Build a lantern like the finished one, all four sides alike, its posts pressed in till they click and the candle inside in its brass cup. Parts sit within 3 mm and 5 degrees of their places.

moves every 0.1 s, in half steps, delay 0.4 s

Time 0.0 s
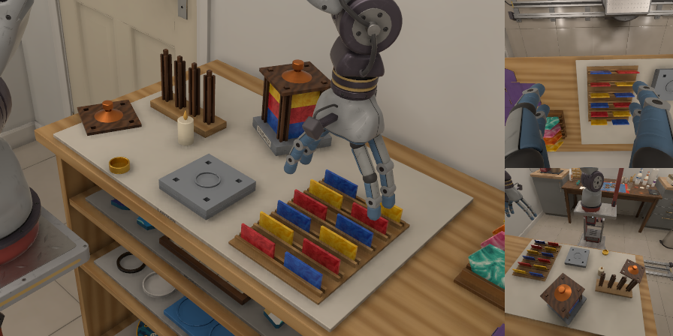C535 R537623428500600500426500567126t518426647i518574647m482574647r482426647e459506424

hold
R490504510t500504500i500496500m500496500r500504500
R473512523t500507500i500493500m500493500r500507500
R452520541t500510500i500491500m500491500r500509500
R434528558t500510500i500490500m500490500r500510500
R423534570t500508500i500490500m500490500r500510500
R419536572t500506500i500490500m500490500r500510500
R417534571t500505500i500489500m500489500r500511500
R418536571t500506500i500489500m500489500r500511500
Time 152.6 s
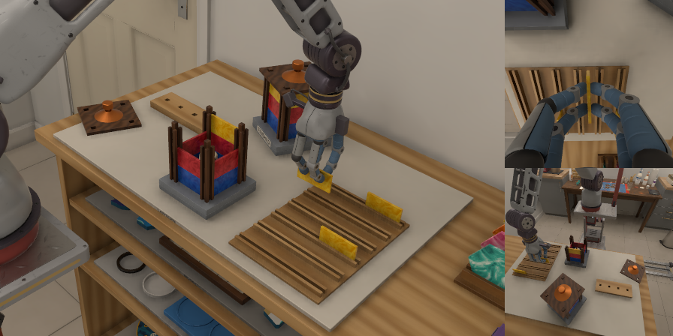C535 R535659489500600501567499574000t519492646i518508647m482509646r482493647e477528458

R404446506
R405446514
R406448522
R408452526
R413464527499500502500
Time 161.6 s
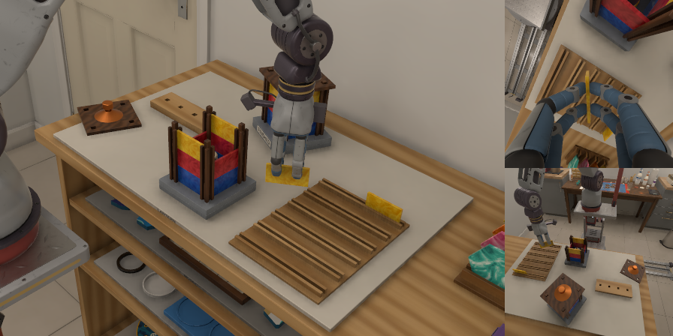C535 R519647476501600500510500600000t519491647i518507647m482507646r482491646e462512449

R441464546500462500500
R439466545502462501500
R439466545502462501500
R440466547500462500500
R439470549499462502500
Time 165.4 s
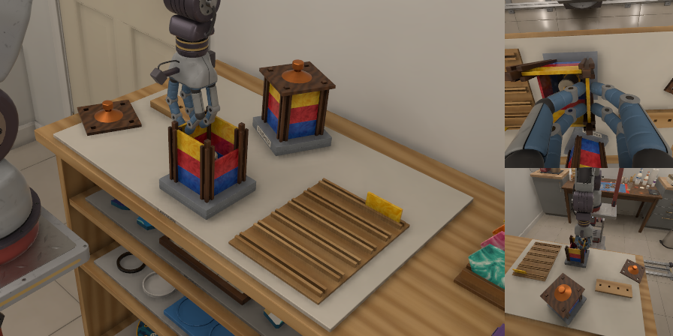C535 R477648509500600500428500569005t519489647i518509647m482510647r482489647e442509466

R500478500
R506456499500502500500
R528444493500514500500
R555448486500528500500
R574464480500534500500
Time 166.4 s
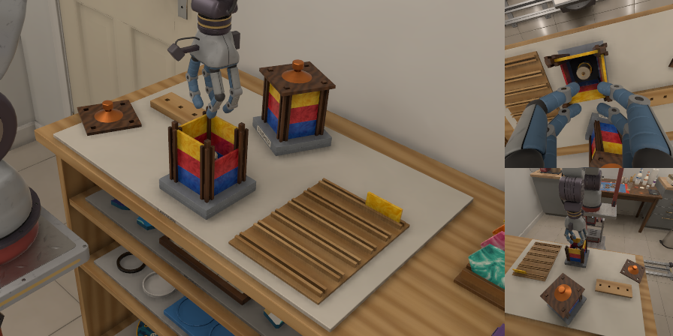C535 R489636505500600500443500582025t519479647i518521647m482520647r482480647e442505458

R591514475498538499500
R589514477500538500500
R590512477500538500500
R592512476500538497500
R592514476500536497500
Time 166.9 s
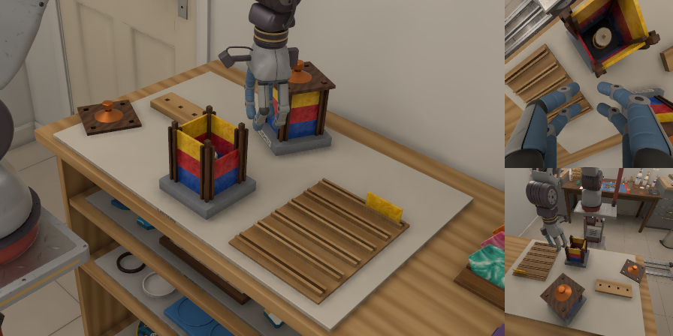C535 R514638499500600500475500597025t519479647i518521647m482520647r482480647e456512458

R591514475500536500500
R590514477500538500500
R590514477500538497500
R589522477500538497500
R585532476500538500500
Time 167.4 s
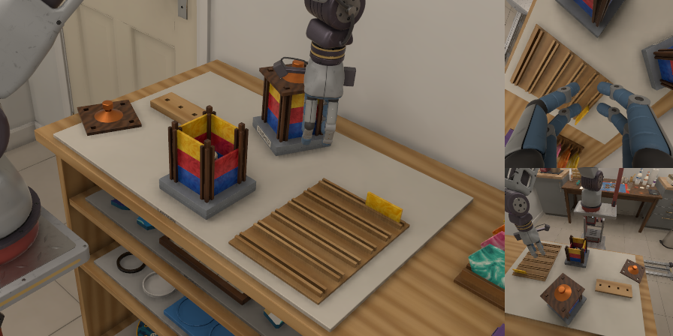C535 R539642492500600500510500600025t519479647i518521647m482520647r482480647e471522456

R577548480500538500500
R568560483501536498500
R550570487500534497500
R532572491498532499500
R515560496500522500500
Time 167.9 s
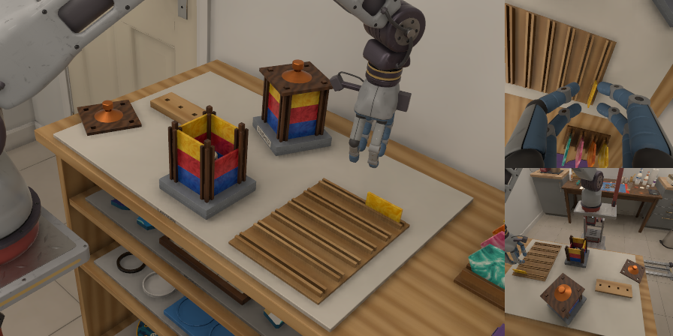C535 R562648486499600500544500590025t519479647i518521647m482520647r482480647e486536454

R507542498501512498500
R501518498
R500506500
R500500500500500500500
hold
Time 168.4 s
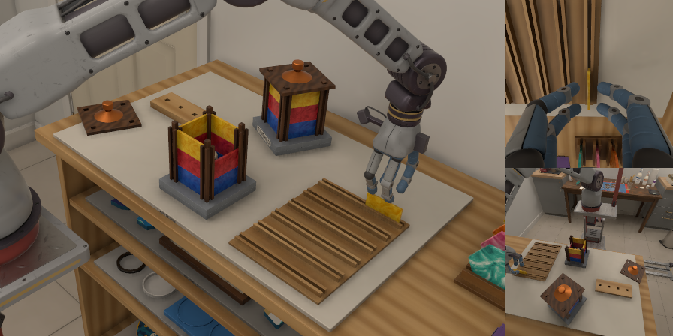C535 R572665483499600500566501575025t519479647i518521647m482520647r482480647e497553455

R500502500t500502500i500497500m500498500r500502500
R500514500t500506500i500494500m500495500r500505500
R500528500r500505500
R500532500t500506500i500494500m500495500r500505500
R500526500t500506500i500494500m500495500r500505500
R500516500t500506500i500494500m500495500r500505500
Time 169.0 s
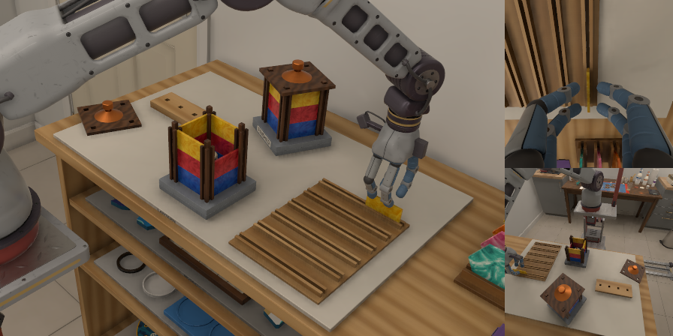C535 R572667483500600500567500574023t519481647i518519647m482519647r482481647e497554455

Rt500506500i500494500m500495500r500506500
Rt499506500i500494500m500495500r500506500
Rt499501500i500498499m500495500r500506500
Rt500503499i500495498m500498499r500502499
Rt500507496i500489495m500492496r500508496
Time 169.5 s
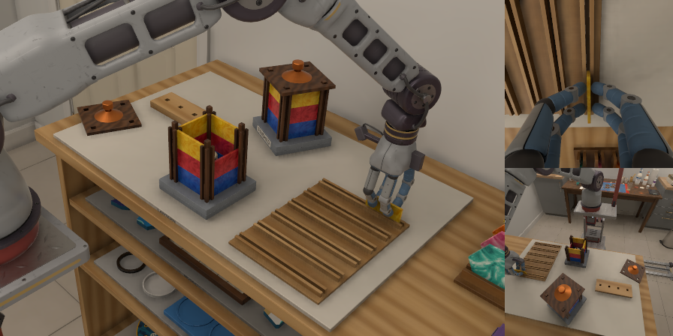C535 R572673483500600500567500574004t519490647i518510647m482512647r482488647e499558455

Rt500512494i500483492m500486493r500514493
Rt500513493i500480490m500483491r500517491
R500496500t500512494m500484492r500516492
R500482500
R494464501500498500500i500481491
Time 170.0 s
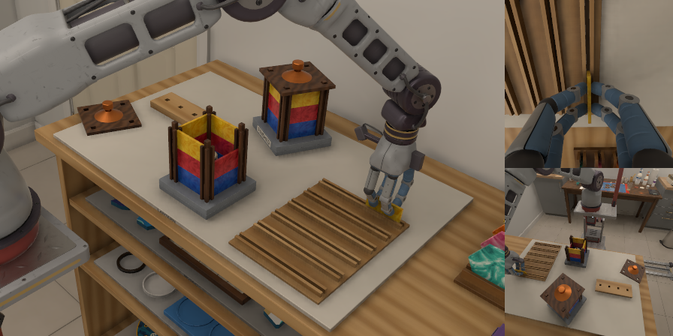C535 R572673483500600500567500574001t519493647i518509647m482509647r482492647e499558455

R478452503500486500500
R458448506500472500500
R445452507500464500500
R440458507500462500500
R438460509500462500500
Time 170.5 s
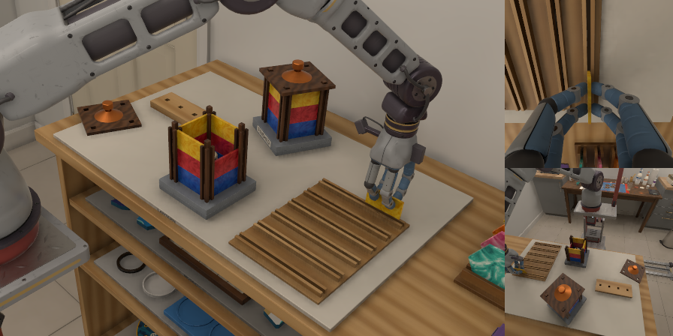C535 R571668483500600500566500575000t519493646i518509647m482508646r482493646e498555455

R437462508499462502500
R437464508499462502500
R434466508499462502500
R435466507502462501500
R437466508502462501500
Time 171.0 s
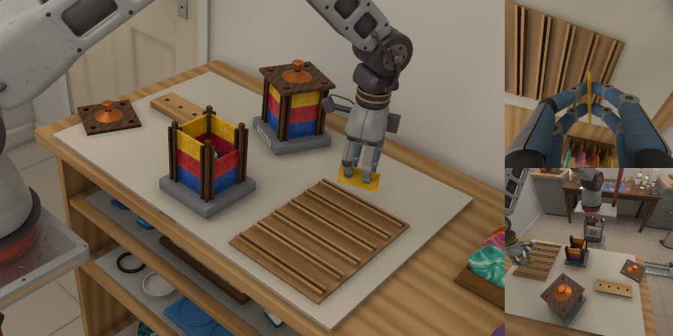C535 R556656485501600500538500593000t519493646i518509647m482508646r482493646e488539455

R436468509499462502500
R434468508499462502500
R434468508500462500500
R434468508500462500500
R434470508499462502500
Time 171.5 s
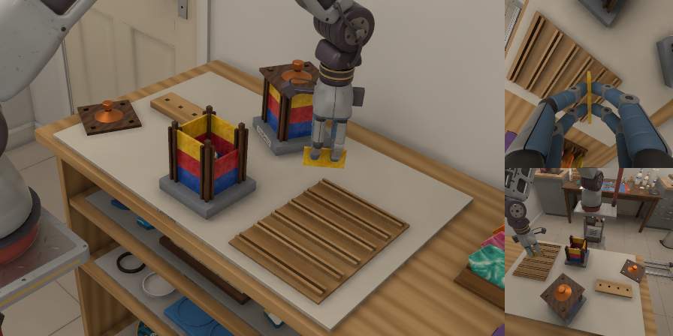C535 R539647487500600500503500600000t519493646i518509647m482508646r482493646e475525455

R434470508499462502500
R433470510502462501500
R433472510502462501500
R434474508500462500500
R432476507499462502500
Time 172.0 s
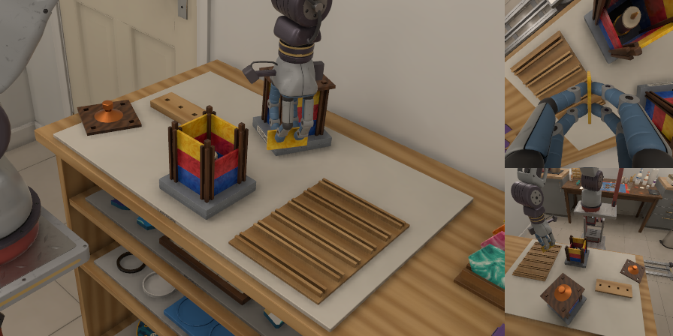C535 R521639490500600500468501595000t519493646i518509647m482508646r482493646e462514454

R431480509499464502500
R434486508500466500500
R452502507500478500500
R475516504502490501500
R492516501
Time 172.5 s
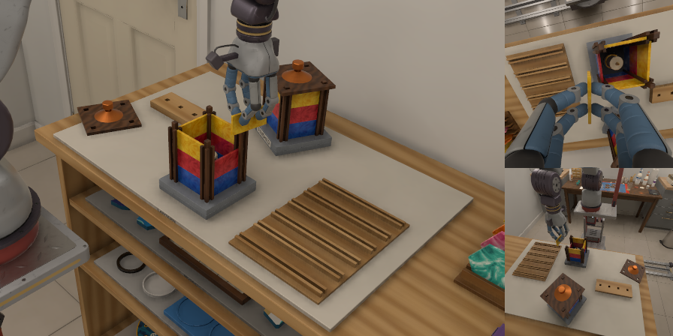C535 R503632492500600500437500577000t519493646i518509647m482508646r482493646e449505451

hold
hold
R500506500
R498514499500498500500
R498520499
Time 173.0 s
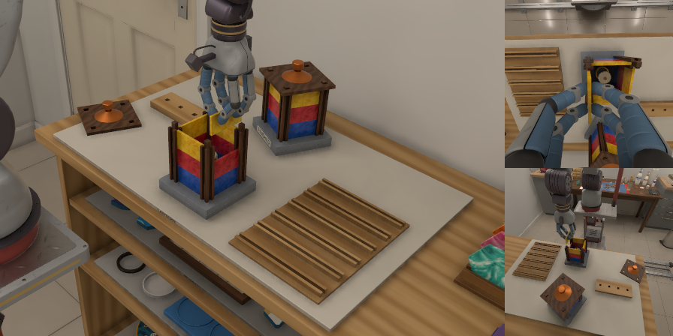C535 R494633493500600500426500568000t519493646i518509647m482508646r482493646e443503451

R498522499
R500524500
R500528500
R502538501
R502546501
R500542500
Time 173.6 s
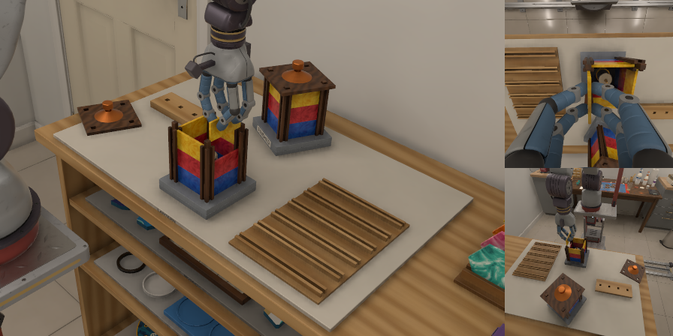C535 R493638493500600500426500567000t519493646i518509647m482508646r482493646e446505453

R500528500
R500514500
hold
hold
hold
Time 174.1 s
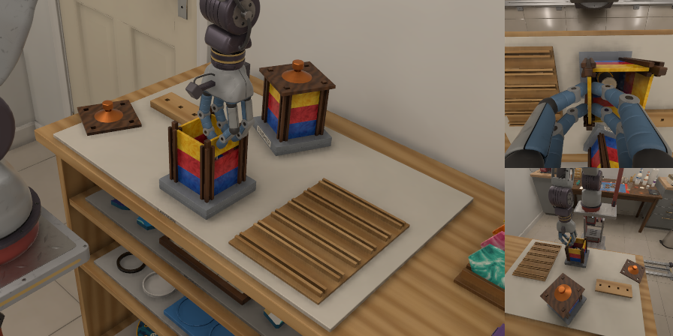C535 R494647493500600500426500567000t519493646i518509647m482508646r482493646e450508457

Rt500506498i500490496m500492497r500508497
R500498500t499500500i500499500m500499500r500501500
Rt500499500i500501500m500501500r500499500
hold
Rt500500499i500501499m500501499r500500499
Rt500499499r500499499
Rt500495500i500505500m500505500r500495500
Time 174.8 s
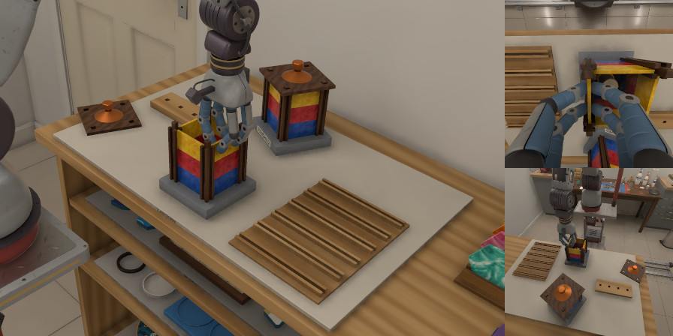C535 R494648493500600500426500567002t518492647i518510648m482509647r482491647e451509458

Rt500491500i500508500m500508500r500492500
Rt500490500i500509499m500510500r500490500
Rm500506500r500493500
Ri500503500
R500496500i500502500m500501500r500498500
R500480500t500496500i500504500m500505500r500495500
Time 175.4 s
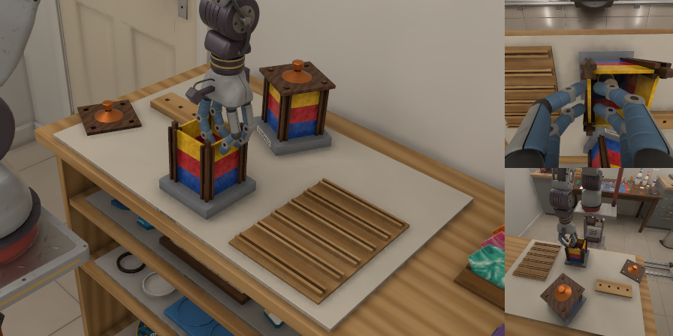C535 R494648493500600500426500567016t518484647i518516647m482516646r482485646e451509458

R498460503t500492500i500507500m500508500r500492500
R482446521500504500500
R463444543499508502500
R446464562499510502500t500499500i500502500
R436490572500512500500
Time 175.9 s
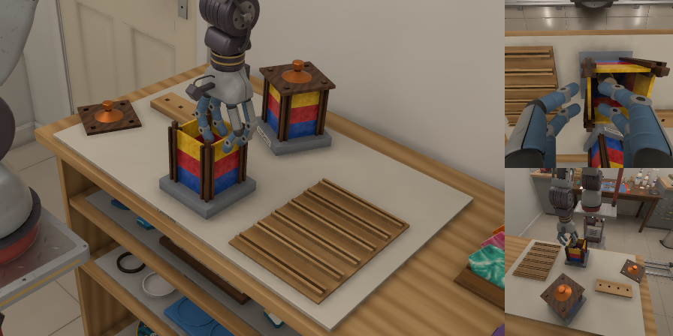C535 R494646493500600500426500567029t518477646i518523646m482523646r482477646e450508457

R433508577500512500500
R433516577500512500500
R433522577500512500500
R431524576500510500500
R432528574502510501500
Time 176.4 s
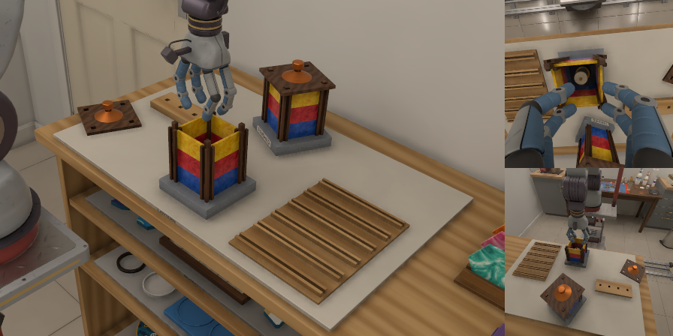C535 R479637509500600500432500574040t518472646i518528646m482528646r482472646e439505460

R434530575502512501500
R435530574502512501500
R435532574500512500500
R435534574500512500500
R435534574502510501500
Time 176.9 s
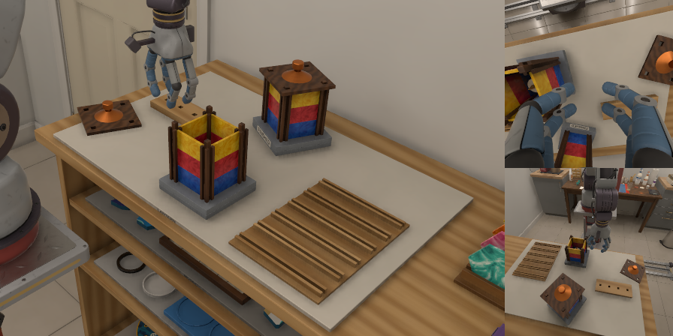C535 R463643528500600500440500580040t518472647i518528646m482528646r482472646e434509471

R436534572502510501500
R435536574502512501500
R435540574502512501500
R438540571500512500500
R445542561500510500500
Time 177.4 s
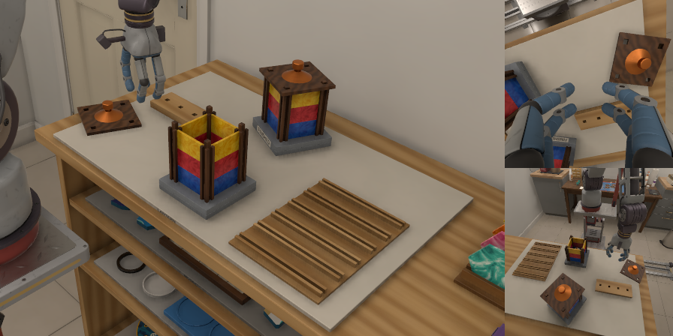C535 R445652548500600499448500586040t518472647i518528646m482528646r482472646e428518487

R452540551503508500500
R468534536503506500500
R483526520
R495514506
R499504502
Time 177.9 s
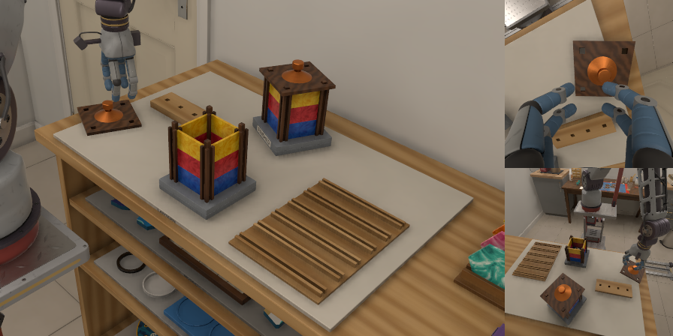C535 R429662566500600499458501591040t518472647i518528646m482528646r482472646e420530501

R500500500
hold
R500502500t500502500i500499500m500499500r500501500
R500514503t500505500i500495500m500496500r500505500
R499526504
R499530504t500505500i500495500m500496500r500505500
R499526502t500505500i500495500m500496500r500505500
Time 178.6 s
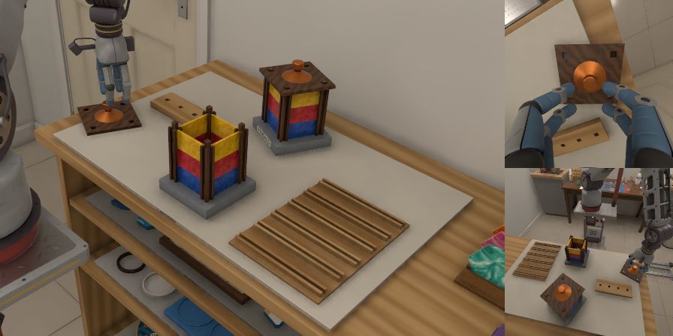C535 R426667570500600500459500591040t518472647i518528646m482528646r482472646e417536506

R500514500t500505500i500495500m500496500r500505500
Rt500505500i500495500m500496500r500505500
R500500500t500499500i500499500m500496500r500505500
Rt500499500m500496500r500505500
Ri500500499m500496500r500505500
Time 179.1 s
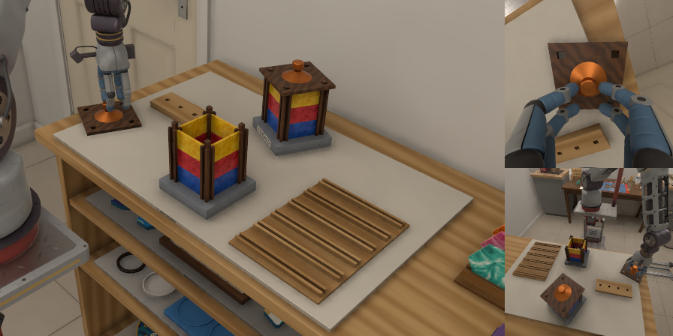C535 R426673571500600500459500591027t518479646i518522646m482523646r482478646e417540508

Rm500496500r500505500
Rm500496500r500505500
Rm500496500r500505500
Ri500501500m500496500r500505500
Rm500496501r500505500
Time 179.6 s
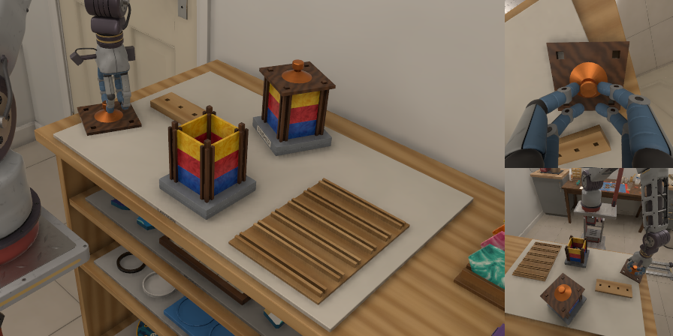C535 R426673571500600500459500591025t518480647i518520647m482517646r482485646e418540509

Rm500496500r500505500
Rm500495500
Rm500494500
hold
Rt500506498i500493498m500493496r500508496
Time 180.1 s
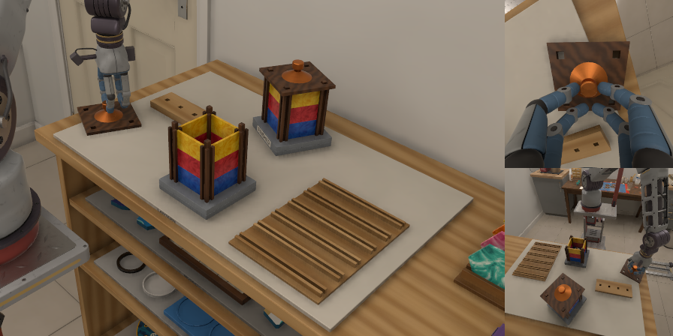C535 R426673571500600500459500591025t518480647i518521646m482512647r482493647e418540509

Rt500502500i500499500m500497499r500502499
Rt500501500m500497499r500503499
Rt500506498i500492498m500489496r500510496
Rt500511496i500484495m500482491r500517491
Rt500513494i500481492m500478488r500521488
R500498500t500513495i500482493m500479489
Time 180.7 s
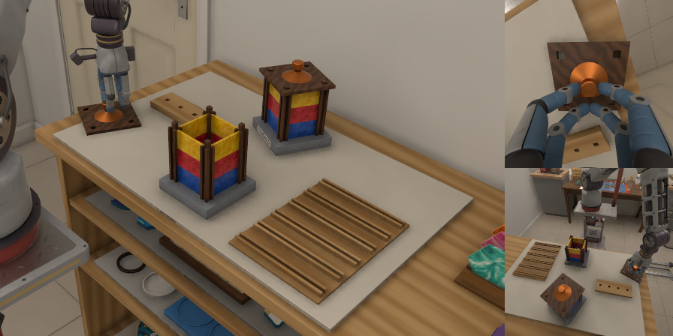C535 R426673571500600500459500591021t518482646i518519646m482506647r482495647e418540509

R501484498i500482493m500479489r500521489
R505468496
R519446482500496500500
R533432465499492502500
R549426447499488502500
R558432439500488500500
R566436432500488500500
